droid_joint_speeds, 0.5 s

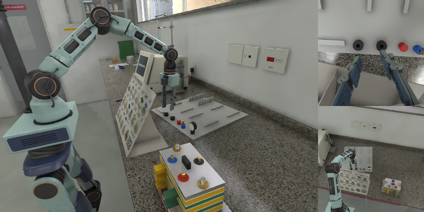R joints -25 48 -29 82 26 61 -41, 582 66 95, -9 1 -100, 50 -86 -5, 44. Torso joints 450. Base. Camera 268 -787 498, 27 87 -41, 95 -32 -7

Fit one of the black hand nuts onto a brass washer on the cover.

[-0.07, 0.02, 0.12, 0.13, -0.03, -0.33, -0.24, 0.68, 0.000, 0.000, 0.000, 0.000]
